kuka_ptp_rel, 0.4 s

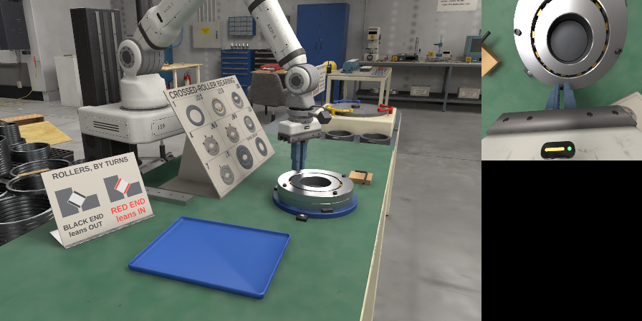R joints -3 47 101 0 33 22, 607 24 66, -1 0 -100, -34 -94 0, 9. Torso joints 603. Base. Camera 1012 -834 389, -54 78 -31, 83 56 -1

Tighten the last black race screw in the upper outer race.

PTP_REL {A1 -0.23, A2 0.05, A3 -0.10, A4 -0.84, A5 0.13, A6 47.39}
GRIP(0.5)
